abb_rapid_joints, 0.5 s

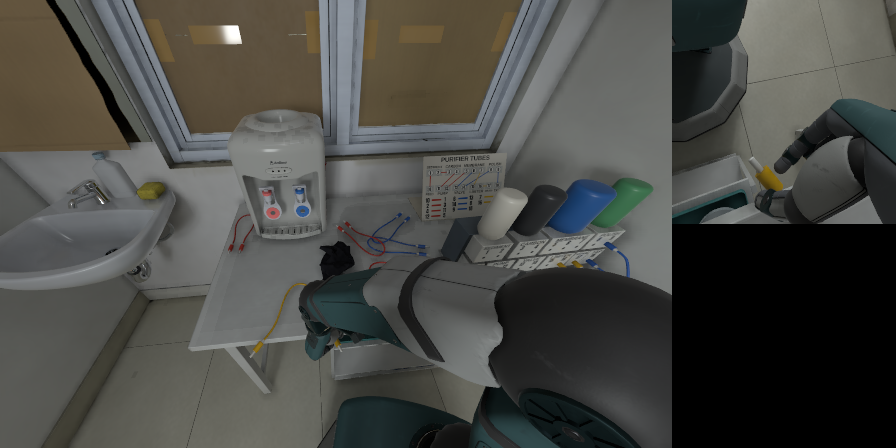R joints -57 5 136 37 -84, 257 242 767, 48 -36 -80, -61 52 -60, 12, tips 16 28 124, 15 66 126, 7 45 64. Torso joints 437. Base. Camera 22 190 1397, 73 15 -66, 20 -98 0
MoveAbsJ [-56.8,5.3,135.9,36.7,-84.0], vmax, fine, tool0;
g_MoveTo 12.4;
Set_thumb [16.4,28.0,124.3];
Set_index [14.9,65.7,125.7];
Set_middle [6.6,45.1,64.1];
Set_torso [437.5];
Set_base [0.0,0.0,0.0];

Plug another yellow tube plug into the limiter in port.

MoveAbsJ [-56.8,2.5,134.8,40.6,-84.0], vmax, fine, tool0;
g_MoveTo 15.9;
Set_thumb [15.5,25.1,124.2];
Set_index [14.9,69.1,125.3];
Set_middle [6.6,42.8,72.3];
